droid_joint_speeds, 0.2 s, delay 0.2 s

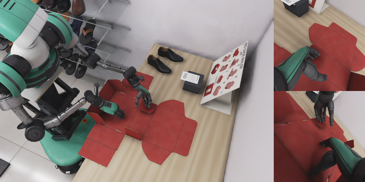R joints 31 16 -53 106 7 -75 38, 459 35 794, 3 1 -100, 94 34 3, 96, tips 15 -13 123, 21 102 125, 4 106 124, -12 106 122, -28 104 102. L joints 31 13 -14 89 21 -75 83, 617 131 842, 22 -71 -66, -62 -63 46, 76, tips 15 -1 124, 21 -92 125, 4 -92 125, -13 -92 122, -28 -93 108. Torso joints 252. Base. Camera 864 -555 1952, -23 56 -80, 92 40 1

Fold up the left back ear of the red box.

[0.00, 0.00, 0.00, 0.00, 0.00, 0.00, 0.00, 0.00, 0.000, 0.000, 0.000, 0.000, 0.000, 0.000, 0.000, 0.000, 0.000, 0.000, 0.000, 0.000, 0.000, 0.000, 0.000, 0.05, 0.06, 0.65, -0.26, 0.80, -0.15, -0.10, 0.21, 0.000, 0.000, 0.000, 0.000, 0.000, 0.000, 0.000, 0.000, 0.000, 0.000, 0.000, 0.000, 0.000, 0.000, 0.000, 0.000, 0.000, 0.000, 0.00]
